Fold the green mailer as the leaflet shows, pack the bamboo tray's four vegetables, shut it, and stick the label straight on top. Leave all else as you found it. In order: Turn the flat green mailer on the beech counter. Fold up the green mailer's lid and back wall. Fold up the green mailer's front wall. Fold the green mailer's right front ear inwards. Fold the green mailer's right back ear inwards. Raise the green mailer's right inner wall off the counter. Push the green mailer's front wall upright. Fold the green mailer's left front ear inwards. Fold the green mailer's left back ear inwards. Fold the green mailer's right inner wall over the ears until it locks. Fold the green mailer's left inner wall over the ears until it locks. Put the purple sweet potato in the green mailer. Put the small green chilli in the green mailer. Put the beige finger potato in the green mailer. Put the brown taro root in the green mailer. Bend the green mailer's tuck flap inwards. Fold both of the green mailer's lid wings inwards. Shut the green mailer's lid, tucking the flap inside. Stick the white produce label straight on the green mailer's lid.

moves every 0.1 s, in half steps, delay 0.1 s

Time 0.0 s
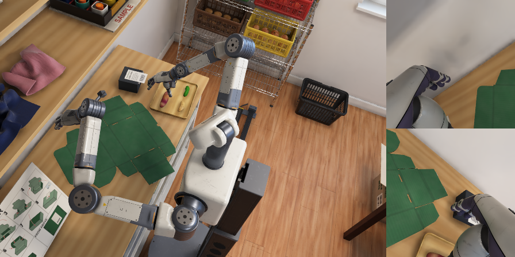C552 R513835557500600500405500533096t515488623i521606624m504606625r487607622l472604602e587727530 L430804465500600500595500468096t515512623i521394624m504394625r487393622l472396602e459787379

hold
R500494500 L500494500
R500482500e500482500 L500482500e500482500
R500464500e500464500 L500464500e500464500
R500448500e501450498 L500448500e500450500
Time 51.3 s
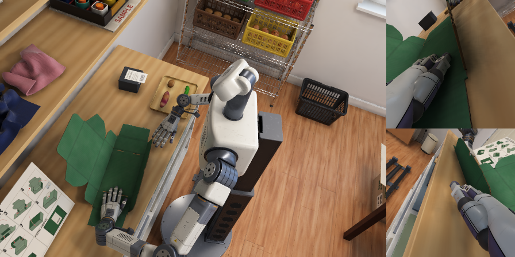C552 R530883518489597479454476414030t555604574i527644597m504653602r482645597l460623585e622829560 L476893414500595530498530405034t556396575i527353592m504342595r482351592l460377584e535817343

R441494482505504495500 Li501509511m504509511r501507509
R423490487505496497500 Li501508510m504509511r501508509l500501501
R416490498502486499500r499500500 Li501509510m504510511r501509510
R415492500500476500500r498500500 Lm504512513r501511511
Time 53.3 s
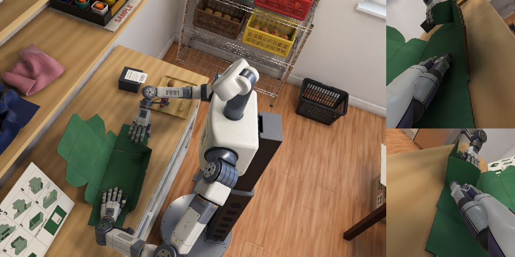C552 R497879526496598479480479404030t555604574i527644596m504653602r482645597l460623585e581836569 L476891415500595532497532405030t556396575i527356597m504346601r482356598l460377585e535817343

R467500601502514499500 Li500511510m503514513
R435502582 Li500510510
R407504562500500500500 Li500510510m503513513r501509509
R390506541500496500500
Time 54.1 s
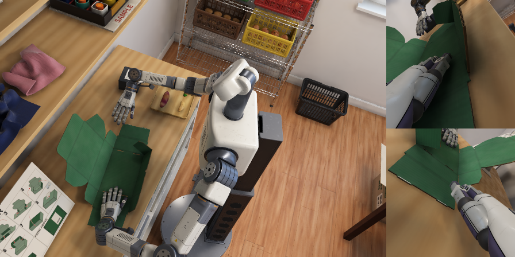C552 R468880548495598479476479405030t555604574i527644597m504653602r482645597l460623585e548830566 L476891415500595532497532405030t556396575i527356597m504346601r482355598l460377585e535817343

R447508426502498501500 Li500511510m503515514
R470508417502498501500
R480506426500498500500 Li500511510
R489504456 Lm503515514
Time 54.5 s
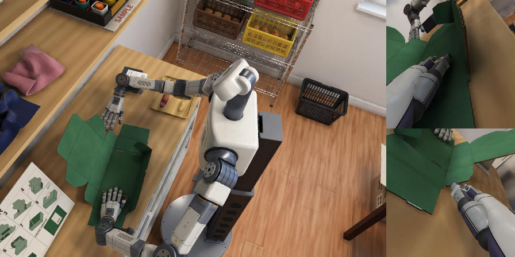C552 R458882535495598480477479405030t555604574i527644597m504653602r482645597l460623585e541832559 L476891415500595532497532405030t556396575i527357597m504346601r482356598l460377585e535817343

Lr501508508
hold
Ri499500500 Lm503516515
hold
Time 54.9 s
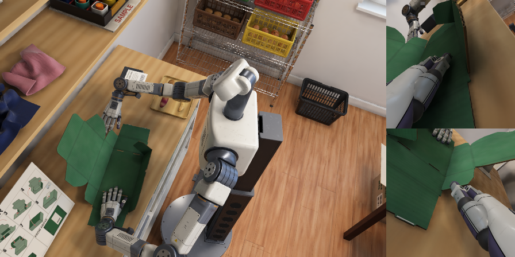C552 R458882531495598480477479405030t555604574i527644597m504653602r482645597l460623585e541832558 L476891415499595532497532405030t556396575i527357597m504346601r482356598l460377585e535817343

R514500493500502500500
R539498488500506500500
R559498481501510498500i501500500 Lm502516515
R568496477501512498500 Li500510510r501507507
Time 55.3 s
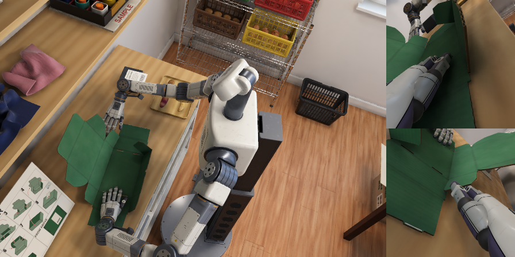C552 R464881529494598480474479406030t555604574i525644597m504653602r482645597l460623585e550835560 L476891415500595532497532405030t556396575i527357597m505346601r483356598l460377585e535817343

R565496468500514500500
R561494458500518500500i502500500 Lr501507507
R555494451500520500500 Li500510510m502517515
R550494445500520500500
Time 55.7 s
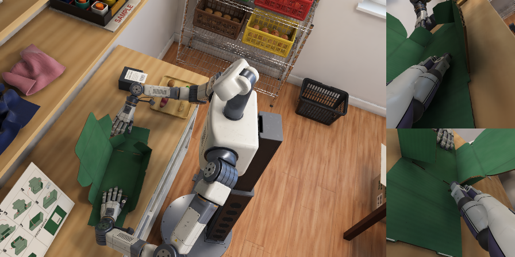C552 R477880523492598481463479410029t555604574i525643597m504653602r482645597l460623585e566839562 L476891415500595532497532405030t556396575i527357597m504346601r482356598l460377585e535817343

R539496438500520500500i503500499
R529498431500520500500 Lm502517516
R518502426500522500500
R508504423500520500500i499500500 Li500509509r501506506
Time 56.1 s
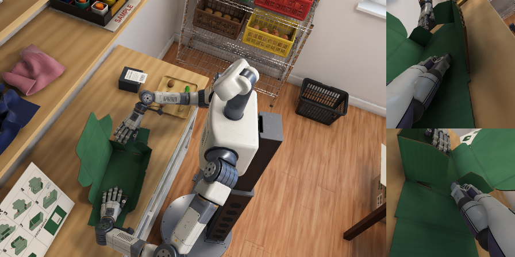C552 R484879510489598482450479416029t555604574i528643597m503653603r482645597l460623585e577843558 L476891415500595532497532405030t556396575i527357597m504346601r482356598l460377585e535817343

R495508426500516500500
R482510435500512500500i499500500m502501499
R481512454t499500501
Rt499500500m501501499
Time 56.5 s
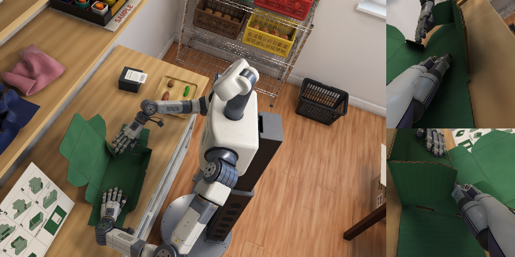C552 R482881498488598483442479421029t555604574i527643597m505653602r482645597l460623585e577847550 L476891415500595532497532405030t556396575i527357597m504346601r482355598l460377585e535817343

R495502519502494501500t501500500m499500500e495496509
R498498562501486498500e495482536 Lm503518517
R499494597501480498500
R500490616500476500500 Lm503519517r501506506
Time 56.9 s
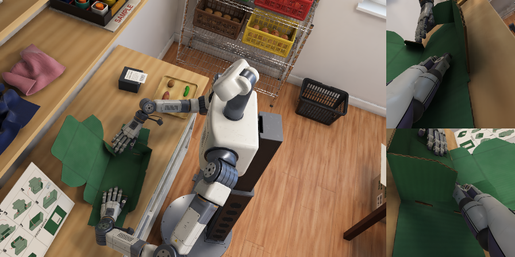C552 R482880507489598482448479417029t556604574i527643597m505654602r482645597l460623585e575844556 L476891415500595532497532405030t556396575i527357597m504346601r482355598l460377585e535817343

R505484621500474500500 Lm502518516
R508478622501474498500
R518458609501478498500 Lm502519517
R527438590501482498500
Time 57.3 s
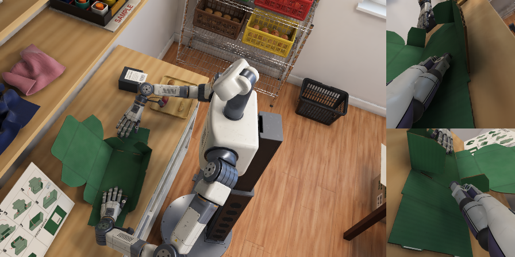C552 R484875530492598481463479409029t556604574i527643597m504654602r482645597l460623585e574835569 L476891415500595532497532405030t556396575i527357597m504346601r482356598l460377585e535817343

R534426565501488498500
R536424545501492498500
R527444524501494498500
Lr501505506
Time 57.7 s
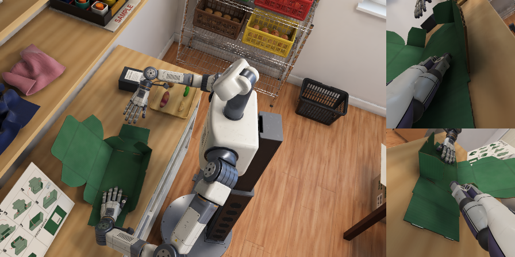C552 R491861541493598480469479407029t556604574i527643597m504654602r482645597l460623585e578828577 L476891415500595532497532405030t556396575i527357597m504346601r482356598l460377585e535817343

Lm503520517
R495502497
hold
Rt501500500i500500501 Li500509509
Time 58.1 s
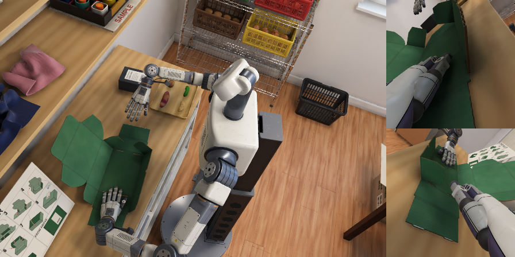C552 R492860541494598480470479407029t556604574i527643597m504654602r482645597l460623585e578827578 L476891415500595532497532405030t556396575i527357597m504346601r482355598l460377585e535817343

Rt514488507i498494508m500496504r500499502 Lr501505505
Rt522461524i496482517m500486512r501492508l501498503
Rt509432541i495474521m500471519r503483514l505493508 Lm502520518
Rt471412543i496475517m500461518r504472519l509487514
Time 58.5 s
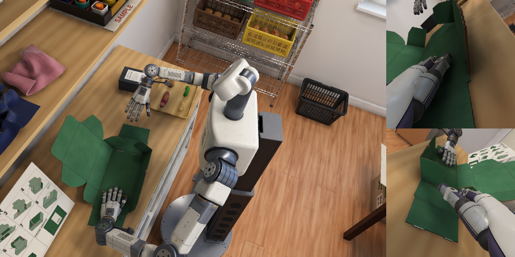C552 R492860541494598480470479407048t576570597i523627612m504639614r483637605l461621588e578827578 L476891415500595532497532405030t556396575i527357597m504346601r482355598l460377585e535817343

Rt441418527i498484510m500470512r504477514l510485513
Ri499487506m500481504r502483508l507490508
Rt471474498m500493501r501488505l503496503 Lm502521518
Rt489491497l501497502
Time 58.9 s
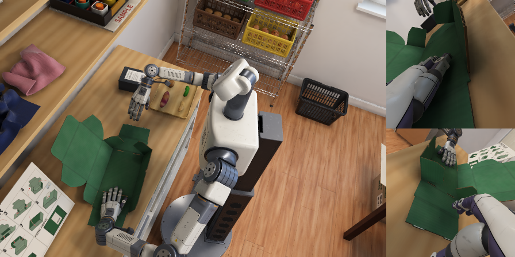C552 R492860541494598480470479407096t519491624i521605624m504607625r487611620l471607601e578827578 L476891415500595532497532405030t556396575i527357597m504346601r482355598l460377585e535817343

R497500497495500503500t496509500i500494501m500491500r500487502l501492505
R495502488481500507500i500490500m500488500r500486500l502490506
R496504478466500512500t499515501m500488500r500488500
R495506472459498514500t499513500i500494498m500488500r500488500l501492504 Lm502521518r501504505
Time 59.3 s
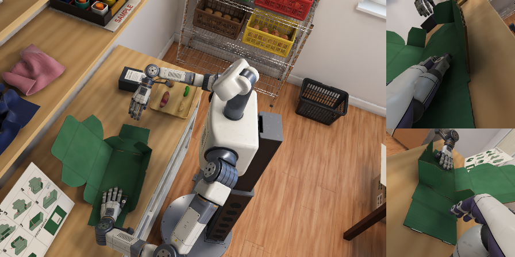C552 R491860538490595469471468410079t515500624i521593626m504596625r487595621l472597606e579830575 L476891415500595532497532405030t556396575i527357597m504346601r482355598l460377585e535817343

R495510472459498514500t500512500i500492499m500488500r500487500l500492503
R493520471464498511500t500512500i500488500m500488500r500488500l500490502
R495532474471498509500t500512500i500487500m500488500r500488500l500487501 Lm502522519r501505505
R494542478482498504500t500510500i500488500m500488500r500488500 Li500509508
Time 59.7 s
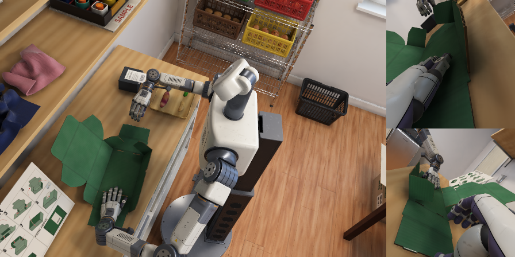C552 R491863532483583447476444421051t515515624i521581625m504581625r487581622l473583611e580837567 L476891415500595532497532405030t556396575i527357597m504346601r482355598l460377585e535817343

R496542484t500500499i500499500m500499500r500495500l500494498
R496526493498500499500t501512498i500493499m500497499r500496500l500496499 Li500508508r500504504
Rt500502500i500495500m500496500r500498500 Li500509509
R496502499i500495500m500495500l500497500
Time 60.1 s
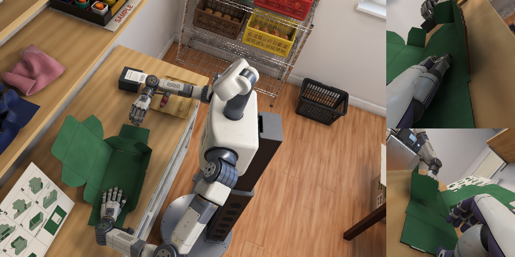C552 R490868530483581443476441423034t515525623i521573625m504575625r487573622l473576609e580839564 L476891415499595532497532405030t556396575i527357597m504346601r482355598l460377585e535817343

Rt500499500i500500501m499500500 Li500509509
Rt501516496i500492498m500497499 Lr501504504
Rt500502500i500499500m500499500
Rt500509499i500494499m500496500
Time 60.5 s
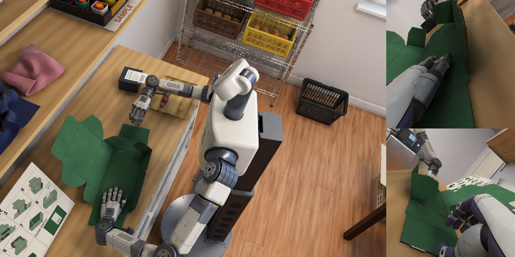C552 R490868530483581443476441423023t516532622i521567624m504571624r487572622l473574609e579839564 L476891415500595532497532405030t556396575i527357597m504346601r482355597l460377585e535817343

Rt499491502i500504501m500500501 Lm503523519
hold
hold
Li500508509
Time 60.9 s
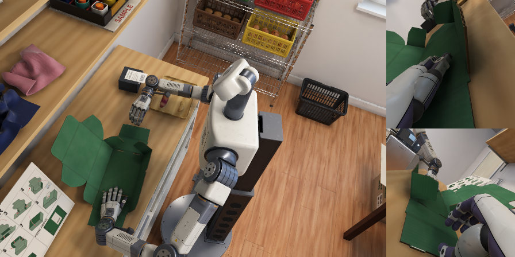C552 R490868530483581444476441423032t515524624i521571625m504571625r487572622l473574609e579839564 L476891415500595532497532405030t556396575i527357597m504346601r482356598l460377585e535817343

hold
Lm503523519
Li500507508
Li500509509
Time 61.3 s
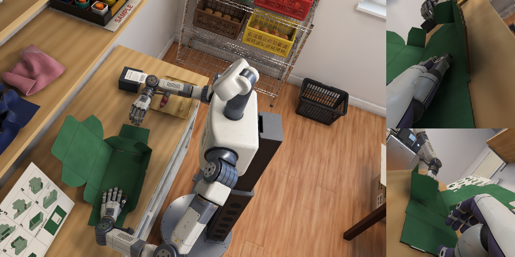C552 R490868530483581444476441423033t515523624i521571625m504571625r487572622l473574609e579839564 L476891415500595532497532405030t556396575i527356597m504346601r482356598l460377585e535817343

R497510497 Li500510510m503523520
R497520497 Li500511511
R497526495 Li500509509
R497526495
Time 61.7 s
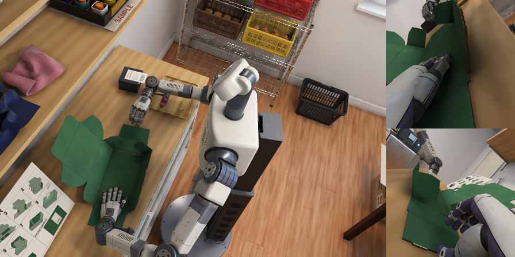C552 R490871530483581443476441423033t515523624i521571625m504571625r487572622l473574609e579840563 L476891415500595532497532405030t556396575i527357598m504346602r482356598l460377585e535817343

R497522495
Li500509508m503523519
hold
Li501507506r501503504
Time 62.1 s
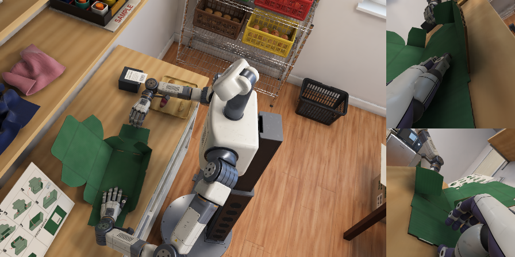C552 R490874530483581444476441423033t515524624i521571625m504571625r487572622l473574609e579840562 L476891415500595532497532405030t556396575i527357597m504346602r482356598l460377585e535817343

Rt500498501 Li501508507
R497502497
R495502488
R495502482 Li500507507m502524519r500503503
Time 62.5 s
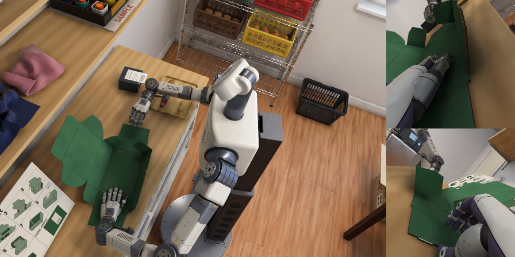C552 R490873529483581444476441423033t515523625i521571625m504571625r487572622l473574609e579840562 L476891415499595532498532405030t556396575i527357597m505346602r483355598l460377585e535817343

R494502478t501497500
R493500480
R494496484 Li500507508
R495494488500500500500
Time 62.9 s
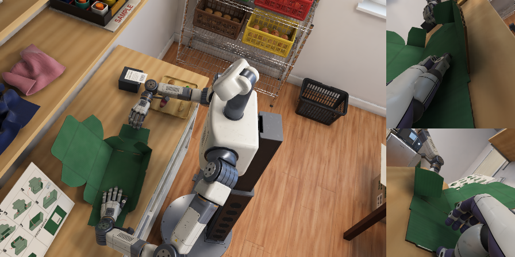C552 R490873526483581444476441423037t514519625i521571625m504571625r487572622l473574609e579841561 L476891415499595532498532405030t556396575i527357597m504346601r482355598l460377585e535817343

R497486489t501502500 Lm502524520
R495474486t501504500
R494464484t502507500
R494460478t502509499
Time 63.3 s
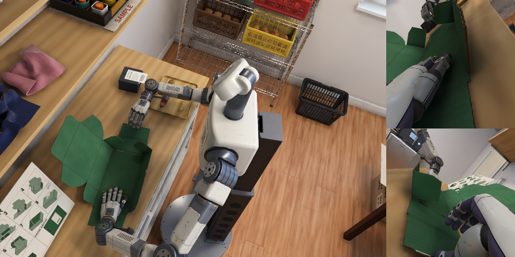C552 R490868525483581444476442422042t514514625i521571625m504571625r487572622l473574609e580841562 L476891415500595532497532405030t556396575i527357597m504346601r482355598l460377585e535817343

R492462469t502512499
R492464461t503515498
R490468454t503518498
R489476449t504521498 Lr501502503
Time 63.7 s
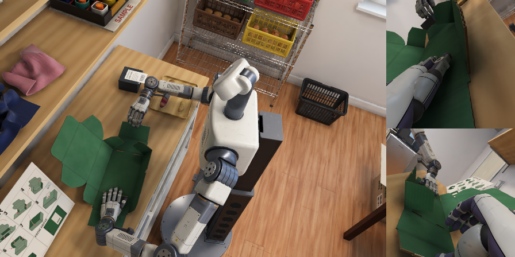C552 R489861520483582445476443422046t513510625i521571625m504571625r487572622l473574609e579840563 L476891415499595532497532405029t556396575i527357597m504347602r482356598l460377585e535817343

R488486445t504524497
R489494439t505525496
R489504435t505526496 Lm503523519r501504504
R486512438 Li501506506r501504504
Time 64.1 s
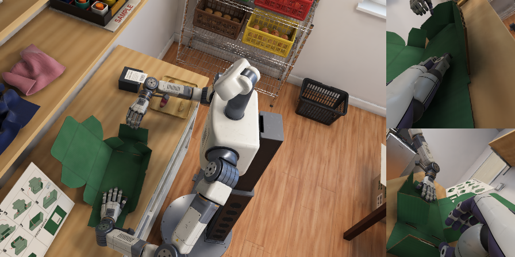C552 R488857511483582445476443421019t516537620i521571625m504571625r487572622l473574609e578841561 L476891414499595533498533405029t556396575i527357598m504347602r483356599l460377585e535817343

R488508451t502500501
R491498464t498489503 Li500506506r500501501
R495476480t497486503
R495458497502500499500t498487503 Lr499501501
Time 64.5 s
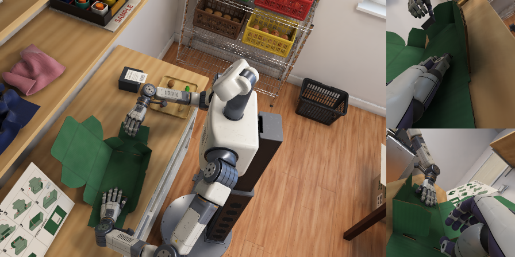C552 R487856503483581444476441423027t516529623i521571625m504571625r487572622l473574609e576843557 L476891414499595533497532405029t556396575i527357597m504347602r483355598l460377585e535817343

R498458516511496497500t499493501 Lm502523520r499501501
R501476533520492495500 Li500506506
R505498545526490495500 Li500506506
R505512551529488493500 Lm502522519
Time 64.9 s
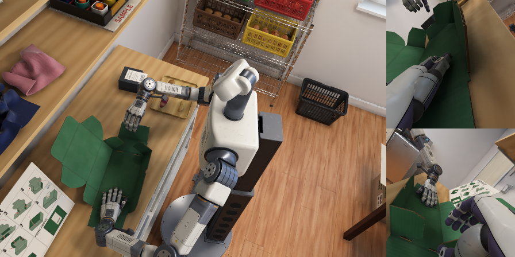C552 R488851509487587453478451415033t515523624i521571625m504571625r487572622l473574609e573839564 L476891414499595532497532405030t556396575i527357597m504346602r482355597l460377585e535817343

R506520553531488492500 Lm502523520
R504520553534488490500 Li500505506
R504520553534488490500
R504516547529490493500 Lm503523519r500502502
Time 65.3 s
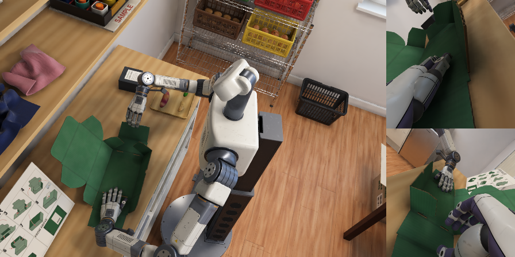C552 R489855520495596472484472405034t515523624i521571625m504571625r487572622l473574609e569832572 L476892414499595532497532405030t556396575i527356597m504346601r482355597l460377585e535817343

R500510529518494496500
R499506510507498498500 Li500505505
hold
R496502499 Li500505505
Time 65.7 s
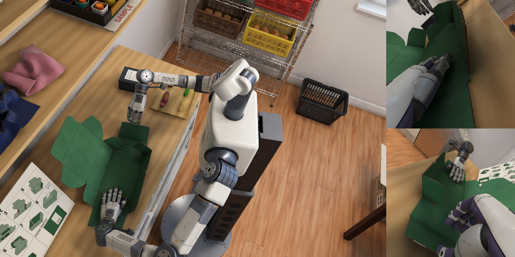C552 R490856524497598480486480403034t515522624i521571625m504571625r487572622l473574609e568830574 L476892414500595532497532405030t556396575i527357597m504346601r483355597l460377585e535817343

Rt500502500i500498500m500497500r500498500l500498500
R497516505491500502500t500505500i500495500m500495500r500495500l500495500 Lm502524519
R499534512481500503500m500495500r500495500
R501550519472500505500t500504500i500495500m500495500r500495500l500495500
R500552523468500504500t500504500i500495500m500495500r500495500l500495500 Lr499502502
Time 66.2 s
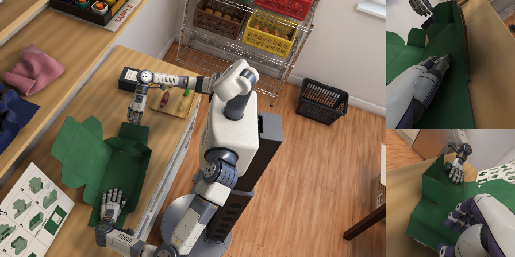C552 R490859525496596472486472405025t515527624i521567625m504566625r487568622l473570609e571832572 L476892414499595532497532405030t556396575i527357597m504347601r482355597l460377585e535817343

R498550514472498503500i500495500m500495500r500495500l500495500 Li500505506m503524520
R496546501481498503500t500504500i500495500m500495500r500495500l500495500
R494538484489500501500t500504500i500495500m500495500r500495500l500495500
R493530473i500495500m500495500r500495500l500495500 Li500505505
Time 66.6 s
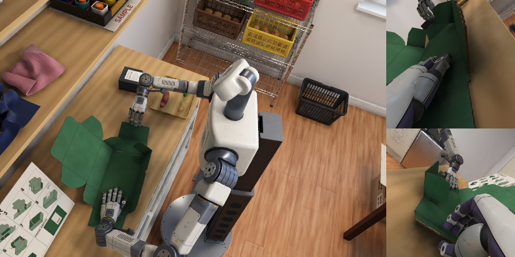C552 R490868526494590456488456411015t516531624i521561625m504560626r487562622l473563609e573836568 L476892414499595532497532405030t556396575i527356597m504346601r482355597l460377585e535817343

R494518476t499504500i500495500m500495500r500495500l500495500
Rt499504500i500495500m500494500r500495500l500495500
Rt500504500i500494500m500494500r500495500l500495500 Lr500502503
Rt500502499i500498499m500499499r500493500l500493500 Lm503525521
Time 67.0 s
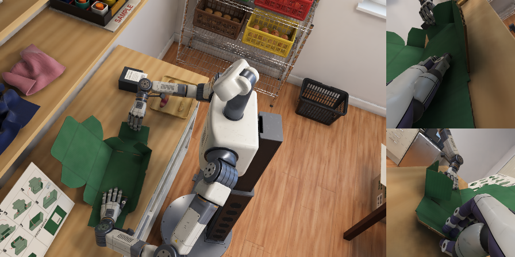C552 R490871523494589455487455412006t515534625i521555626m504555626r487555622l472557609e572837566 L476892414500595532497532405030t556396575i527356597m504346601r482355597l460377585e535817343

Rt501509497i500497498m500498498
Rt502516495i500495497m500496497 Lr500502502
R495492488511500499500t502518494i499493497r501496498 Lr500501501
R491476473524500496500r501495498 Lr500502501
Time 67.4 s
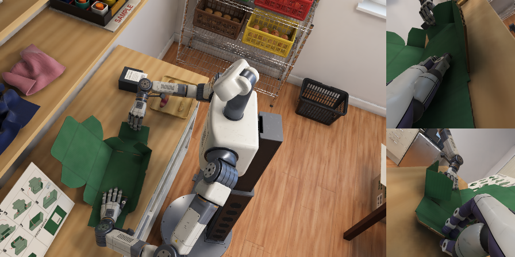C552 R490871523493589455488455412003t515536624i521553625m504554625r487552623l472551609e572837566 L476892414499595532497532405030t556396575i527357597m504346602r482355597l460377585e535817343

R490462460535500493500i499493498m500495498 Lr500503502
R490456454538500491500m500495498r501495498
R488454453537500493500
R490454454535500495500 Lr500501502
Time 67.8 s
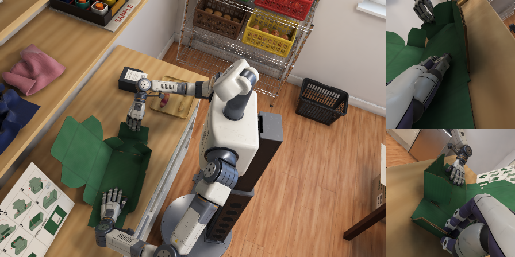C552 R489864516497597476487476404000t515538623i520552625m504552625r487551622l472551609e566834569 L476892414499595532497532405030t556396575i527357597m504346601r482356597l460377585e535817343

R489454456530502496500 Lm503525521r500501501
R489454456524502496500 Lr500501502
R488456453519502497500r501495497l501499500 Lr500503504
R488460451515500498500
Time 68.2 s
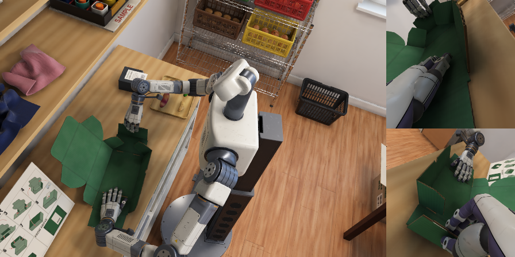C552 R488855508499600496486496401000t515538623i520551625m504552625r487551622l472552609e556832568 L476892414499595532497532405030t556396575i527357597m504346601r482355597l460377585e535817343

R487464447513500497500e444502468 Lr500503503
R487470447513500497500t501514495m501498499l500497499e444502462 Lm503526521
R486474443511502497500
R487480441511502499500
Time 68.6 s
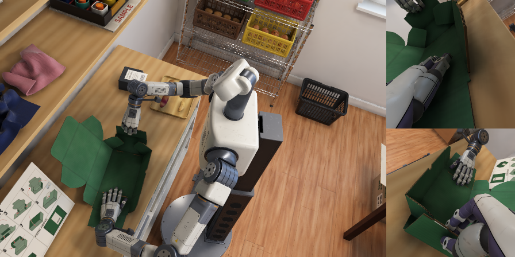C552 R487848498501600506487506401000t515538623i520551625m504552625r487551622l472552610e544832561 L476891414499595532497532405030t556396575i527357597m504346602r482356598l460377585e535817343

R486486438509502498500i500496498
R486492438506500500500l501497499 Lr500502503
R489496456504502499500
R492500477
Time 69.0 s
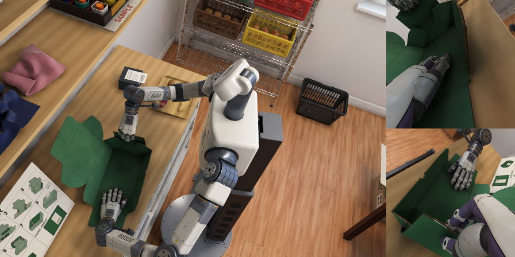C552 R485845487502599512487512402000t515537624i520551624m505552625r487551622l472553610e536831553 L476891414499595532497532405030t556396575i527357597m504346602r482355598l460377585e535817343

R495502497500502500500l501496498
Rm500499499 Lr500502502
hold
hold
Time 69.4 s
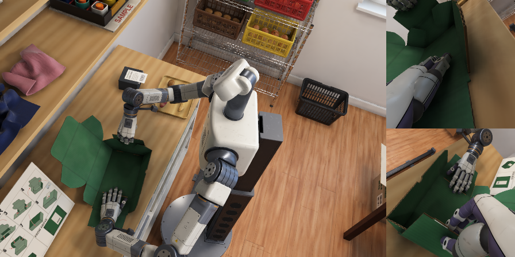C552 R485845486502599513487513402000t515537624i520551624m504552624r487551622l472553610e535831553 L476891414499595532497532405030t556396575i527357597m504346602r482355598l460377585e535817343

Rt500509497i500498499m500499500r501497499l501497499
R494502498t500502499i500499500r500499500l500499500
Rt500498500i500502500m500501500r500502500l500502500
R496498501498502501500t500497500i500504500m500504500r500504500l499504500
R498474508489502501500t500494500i500509500m500510500r499509500l500507499
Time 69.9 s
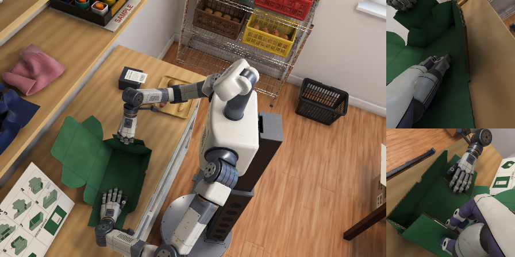C552 R485844486502599513487513402002t516535624i521552624m504552624r487552622l472555610e535831553 L476891414499595532497532405030t556396575i527357597m504346602r482355598l460377585e535817343

R502450515481506503500t500481500i500520501m500516500r500518500l499524499
R507454506487522501500t500465499i500525502m500528501r500530500l501526501 Lm502526520
R515476492499540498500t500466498i500528501r501525500l500527499
R517496476508552494500t500485500m500519501l501515498
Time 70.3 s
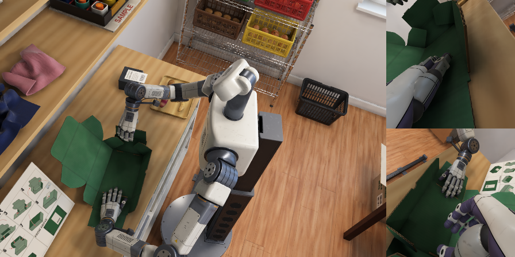C552 R486837487501600504477505403050t515510625i521575626m504575625r487577623l472580611e537832555 L476891414499595533497533405029t556396575i527357597m504347602r482355598l460377585e535817343

R518506472513556491500t501500500m500510499r500509499l500508498e501518471 Lr500501501
R516512471515556492500t500506501e495520464
R516516471515556492500m500502500e489508472
R518522470513556491500r500501500e482494489 Li500504505
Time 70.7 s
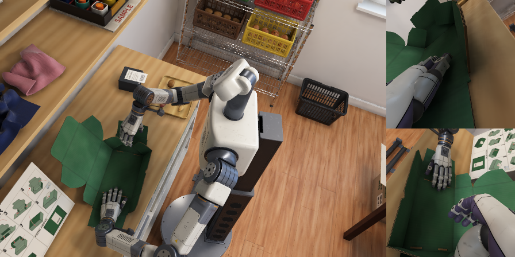C552 R490838482509599510444514418070t516504624i521589626m504589625r487589622l472592608e537835549 L476891414499595533497533405030t556396575i527357597m504347602r482355597l460377585e535817343

R518526470511556490500e478486496
R520538470509556488500e484496490
R520544470507556489500e490502483 Lm503526521
R522552471505556489500e503516474
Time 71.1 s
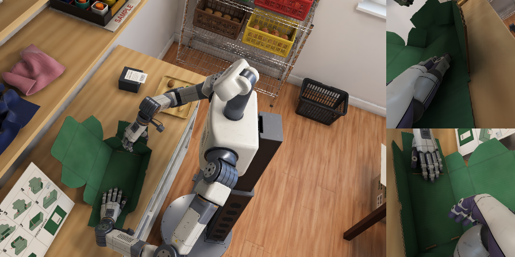C552 R495843476520597512419524446070t515504624i521589626m504589626r487590622l472592608e534834547 L476892414499595533497532405030t556396575i527356597m504347602r482355597l460377585e535817343

R522556471505556489500 Li500505505
R524564471505552489500
R519568474505546491500 Li500504504m502526521
R513572483502530494500 Li500504504
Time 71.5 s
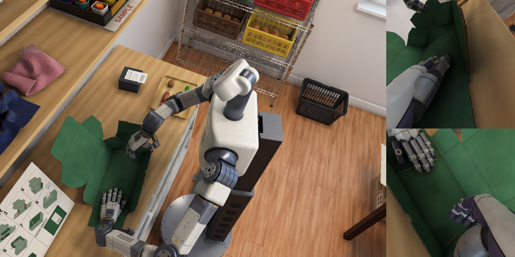C552 R501854470530595507407531479070t515504624i521589626m504589626r487590622l472592608e538839540 L476892414499595532497532405030t556396575i527356597m504347601r482355597l460377585e535817343

R502574492501514498500
R491568502 Lm503525521
R480560505
R467542506
